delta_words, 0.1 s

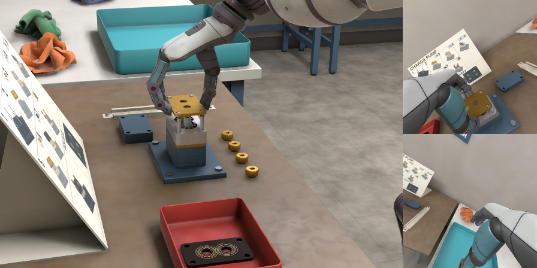R 57 140 1795, 0 100 0, -99 0 -13, 119, tips 21 -14 152, 30 130 154, 6 130 155. L -27 455 1186, -3 100 -1, 97 3 24, 54, tips 22 -19 153, 34 -93 155, 9 -93 155. Camera 585, 0 40 92, 100 -1 0

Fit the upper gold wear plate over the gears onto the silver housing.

R right 0 L down 4 tipaway 0 close 15t502473495i499513498m499513497
